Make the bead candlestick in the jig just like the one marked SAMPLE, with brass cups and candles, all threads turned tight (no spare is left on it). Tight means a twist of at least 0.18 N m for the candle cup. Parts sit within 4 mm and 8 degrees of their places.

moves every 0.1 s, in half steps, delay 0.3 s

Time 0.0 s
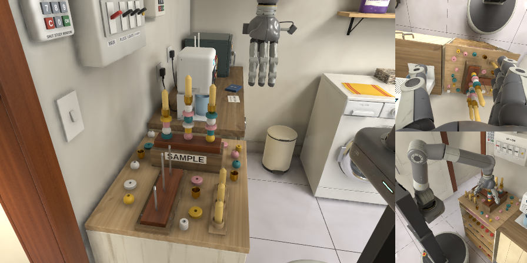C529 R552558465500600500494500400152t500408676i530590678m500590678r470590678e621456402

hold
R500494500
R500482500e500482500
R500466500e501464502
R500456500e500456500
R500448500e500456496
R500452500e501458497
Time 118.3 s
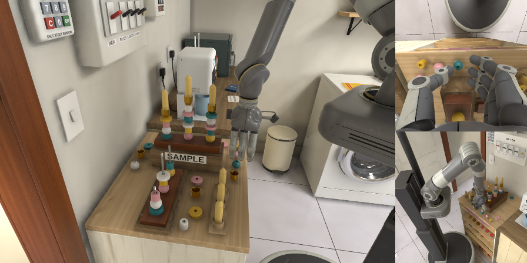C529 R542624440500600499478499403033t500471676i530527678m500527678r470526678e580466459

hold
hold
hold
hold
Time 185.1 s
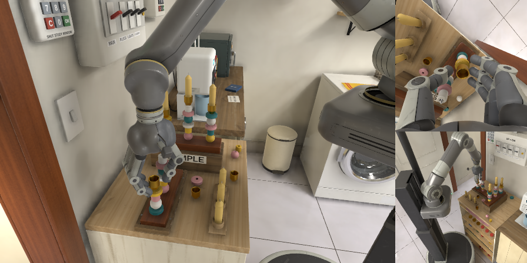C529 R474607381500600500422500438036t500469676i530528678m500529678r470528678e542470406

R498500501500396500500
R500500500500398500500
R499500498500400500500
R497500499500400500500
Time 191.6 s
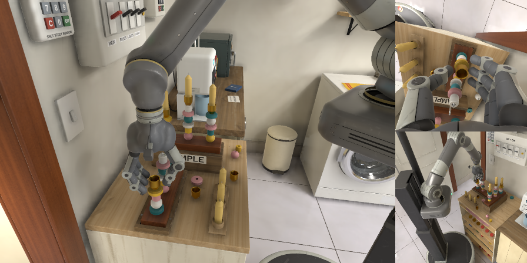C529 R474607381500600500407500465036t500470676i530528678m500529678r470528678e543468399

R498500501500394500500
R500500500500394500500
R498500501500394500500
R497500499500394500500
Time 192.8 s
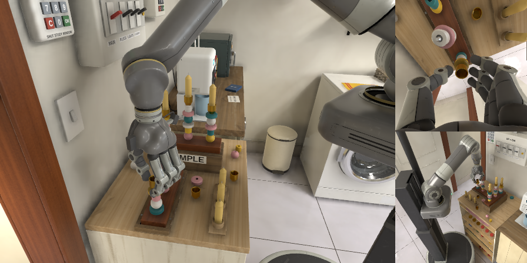C529 R473606380500600500590500456036t500470676i530528678m500529678r470528678e541477420

hold
hold
Rt500505500i500495500m500495500r500495500
hold
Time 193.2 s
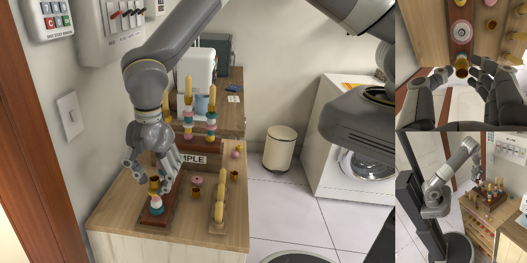C529 R474607381500600500598500479036t500470676i530528678m500529678r470528678e541477421

Ri500495500m500495500r500495500
Rt500505500i500495500m500499500r500495500
Rt500501500i500499500m500498500r500499500
Rt500503499i500499499m500497499r500499499
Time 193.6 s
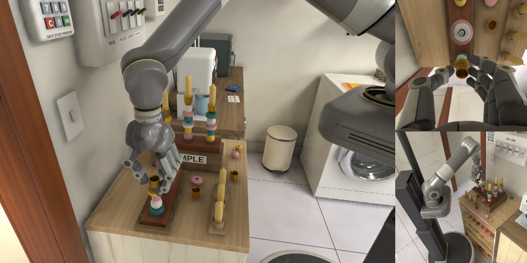C529 R474607381500600500598500478029t500474676i530524678m500525678r470524678e541477421

Rt500506498i500498499m500495498r500498499
Rt500507497m500494498
R500498500500506500500t500508497i500496499m500493498r500496499
R500498500500534500500t500507498
R500498500500562500500m500492498
R502498499500582500500
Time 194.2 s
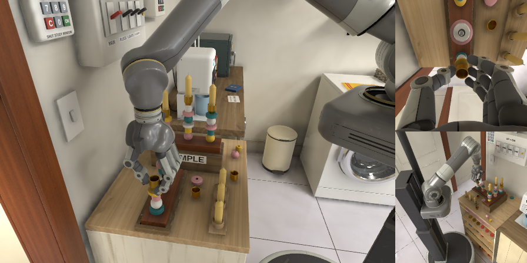C529 R473607381500600500597500476024t500477675i530520677m500525678r470520677e541477421

R503500501500596500500i500499500m500491498r500499500
R503498501500602500500
R502498499500602500500r500499500
R502500499500604500500t500507498i500499500
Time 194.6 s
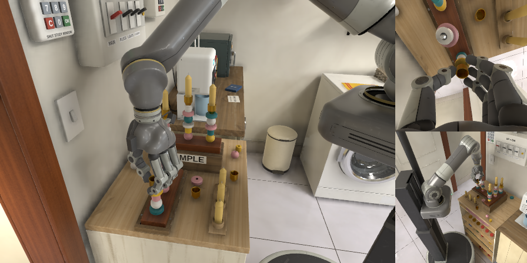C529 R473607381500600500574500432024t500478675i530518676m500525678r470518677e541475417

R502498499500606500500r500499500
R502500499502606499500
R502500499502606499500
R502498499501608502500
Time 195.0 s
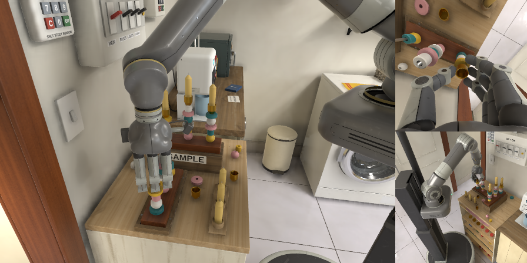C529 R474607381500600499502499400024t500478675i530517676m500524679r470517676e542472410

R502500499501608502500
R502500499500606500500
R501500497500606500500
R501500497500606500500t500506498
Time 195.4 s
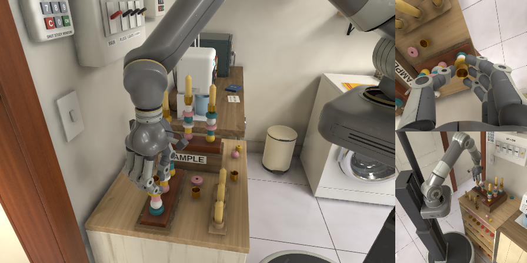C529 R474607381500600500420500440024t500478675i530517676m500525679r470516676e542469402

R501500497500604500500
R499500498500592500500
R500500500500574500500
R500500500500542500500
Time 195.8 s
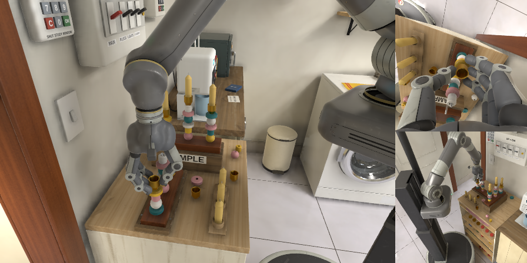C529 R474607380500600500400500508024t500478675i530517676m500525679r470516676e543468393

R500500500500514500500
hold
hold
hold
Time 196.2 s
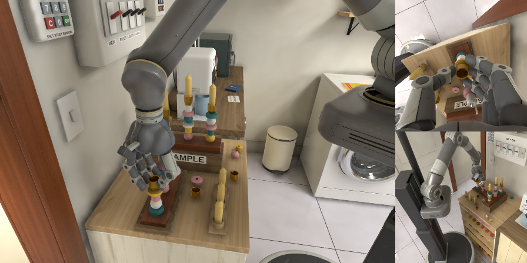C529 R474607380500600500414500551024t500478675i530517676m500525679r470516676e544468390

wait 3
Rt500503499m500495499
Rt500501500m500499500
Rt500499500i500502500m500501500r500502500
Rt500497500i500503500m500503500r500503500
Rt500496500i500505500m500504500r500505500
Rt500494500i500508501m500505500r500508501
Ri500508501m500502499r500508501
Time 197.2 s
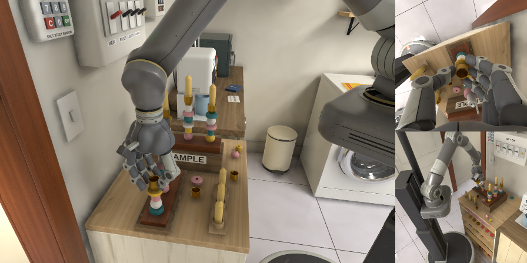C529 R474607380500600500414500551026t500477675i530517676m500526679r470517676e544468390

Rt500496500i500507501m500500499r500507501
hold
hold
R500500500500486500500
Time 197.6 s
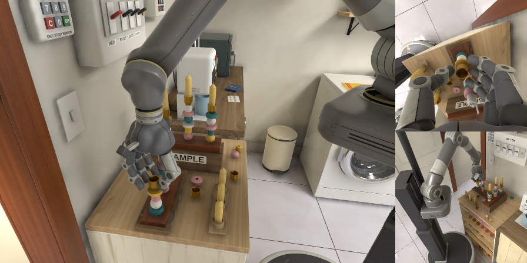C529 R474607380500600500414500551035t500471676i530525677m500530678r470525677e544468390

R501500502500458500500
R501500502500430500500
R501500502500408500500
R501500502500398500500
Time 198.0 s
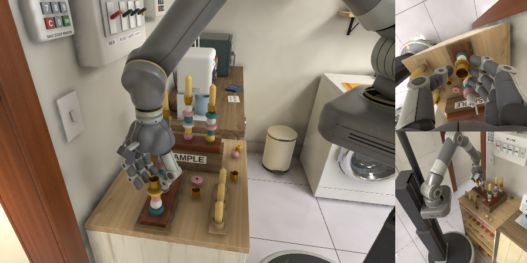C529 R474607380500600500410500543036t500470676i530528677m500529678r470528678e543468391

R499500503500394500500
R499498503500394500500
R499498503500394500500
R499498503500394500500
